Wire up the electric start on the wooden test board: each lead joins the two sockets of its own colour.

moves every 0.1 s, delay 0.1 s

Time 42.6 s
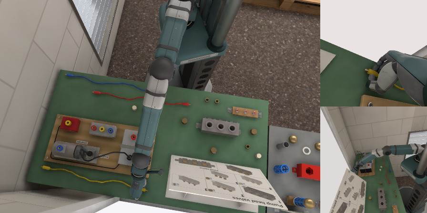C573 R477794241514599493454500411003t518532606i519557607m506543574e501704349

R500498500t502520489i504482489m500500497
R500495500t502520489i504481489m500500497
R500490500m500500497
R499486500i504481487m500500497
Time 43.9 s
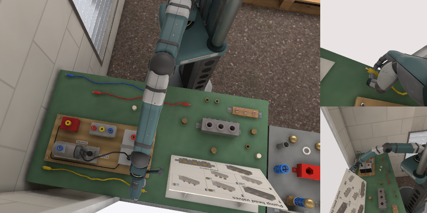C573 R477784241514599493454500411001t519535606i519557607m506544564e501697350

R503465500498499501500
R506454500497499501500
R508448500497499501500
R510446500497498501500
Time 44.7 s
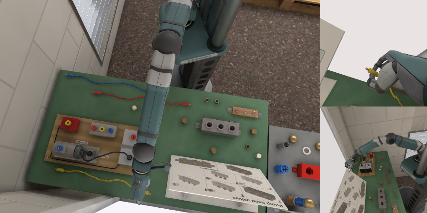C573 R483749240512598485457492410001t519535606i519557607m506544563e505672357

R518446499496498500500
R520448500496498500500
R521448500495497501500
R523449501496497501500
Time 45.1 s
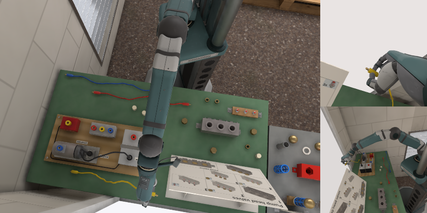C573 R490726239512597479460486409001t519535606i519557607m506544563e510661362

R525450502496497500500
R527451503496496500500
R530453506496496500500
R533455509497495500500
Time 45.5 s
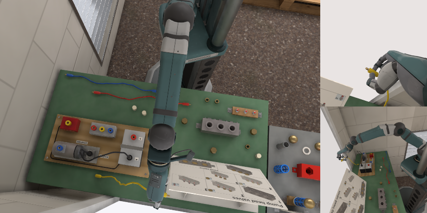C573 R500706239512596474465479409001t519535606i519557607m506544563e514653368

R536460514499494501500
R538465520500493502500
R539471527502492502500
R538477534504491503500
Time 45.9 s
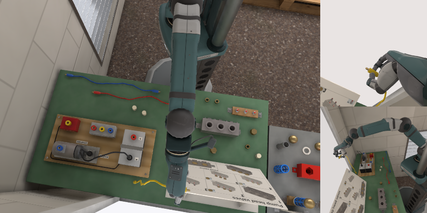C573 R515689244512595473473477407001t519535606i519557607m506544563e519645375

R536484540507490505500
R532490544509489506500
R528493547511488507500
R524495550512487508500
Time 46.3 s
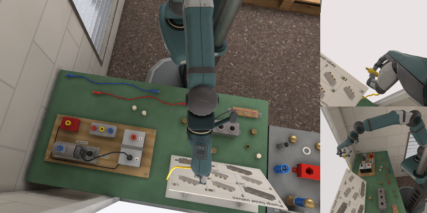C573 R530681260510598482488483402001t519535606i519557607m506544563e524637387

R520497551513486509500
R516499552514485510500
R514501554515482511500
R511501554516480512500
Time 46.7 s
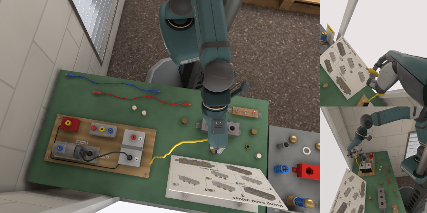C573 R537680279501600498506498400001t519535606i519557607m506544563e526631399

R507502554517477513500
R504503553517475513500
R502504550516475512500
R500503545516475510500
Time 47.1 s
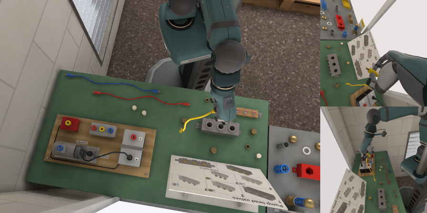C573 R541681305479596519537526411001t519535606i519557607m506544563e527628407

R498503540515476509500
R497504534513478507500
R496503530512480506500
R496503526511483504500
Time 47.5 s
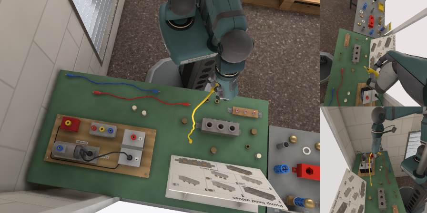C573 R540682322459587526559547435001t519535606i519557607m506544563e527627412

R497502518508488503500
R499501508504494501500
hold
R500500500500500500500
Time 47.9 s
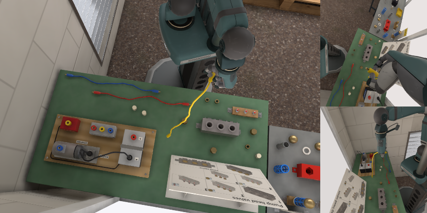C573 R539682330451583527567556452001t519535606i519557607m506544563e527626414

hold
hold
hold
hold
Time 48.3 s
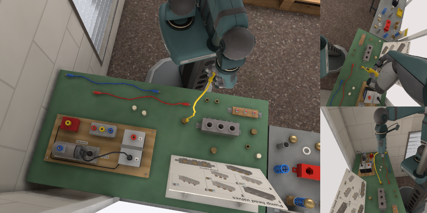C573 R539682330451582527568556453001t519535606i519557607m506544563e527626414

hold
hold
hold
hold
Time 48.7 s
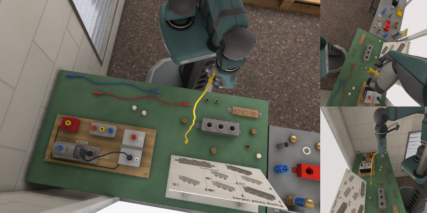C573 R539682330451582528568556452001t519535606i519557607m506544563e527626414

hold
hold
hold
hold
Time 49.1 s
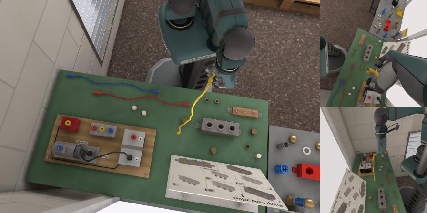C573 R539682330451582528568556452001t519535606i519557607m506544563e527626414

hold
hold
hold
hold
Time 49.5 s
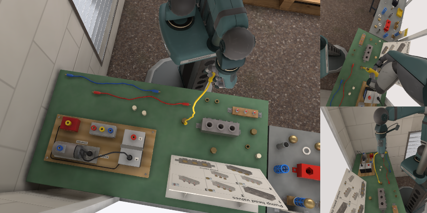C573 R539682330451582528568556452001t519535606i519557607m506544563e527626414

hold
hold
hold
hold
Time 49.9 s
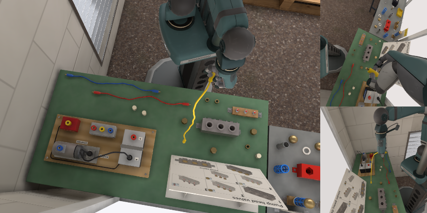C573 R539682330451582528568556452001t519535606i519557607m506544563e527626414

hold
hold
hold
hold
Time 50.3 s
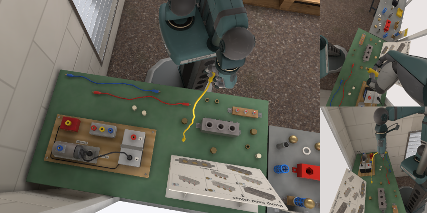C573 R539682330451582528568556452001t519535606i519557607m506544563e527626414

hold
hold
hold
hold
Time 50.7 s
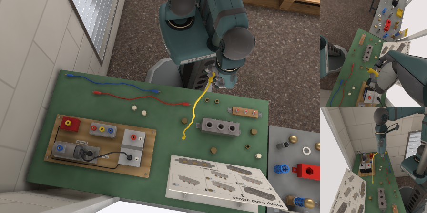C573 R539682330451582528568556452001t519535606i519557607m506544563e527626414

hold
hold
hold
hold
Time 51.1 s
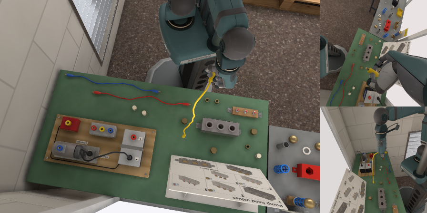C573 R539682330451582528568556452001t519535606i519557607m506544563e527626414

hold
hold
hold
hold
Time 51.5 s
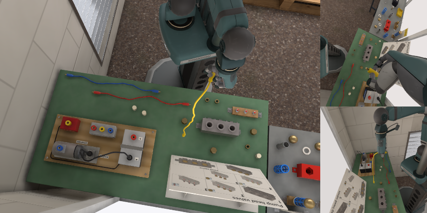C573 R539682330451582528568556452001t519535606i519557607m506544563e527626414

hold
hold
hold
hold
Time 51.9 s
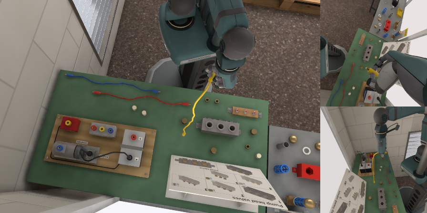C573 R539682330451582528568556452001t519535606i519557607m506544563e527626414

hold
hold
hold
hold
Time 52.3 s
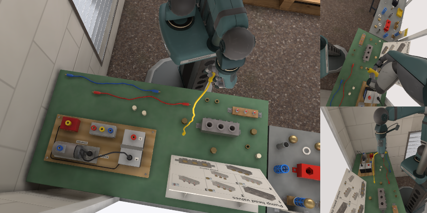C573 R539682330451582528568556452001t519535606i519557607m506544563e527626414

hold
hold
hold
hold
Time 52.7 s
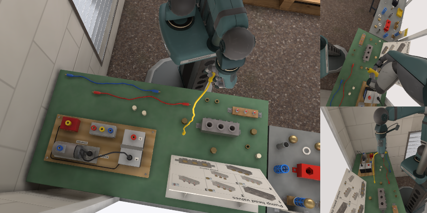C573 R539682330451582528568556452001t519535606i519557607m506544563e527626414

hold
R492503502500493501500
R483506503501485501500
R476509505501480502500
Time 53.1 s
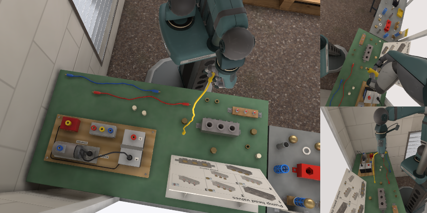C573 R538683330449582526569557455001t519535606i519557607m506544563e527626414

R472511506501477502500t501519487m500501499
R467514507500475502500
R461517507499473502500
R455521507498472502500
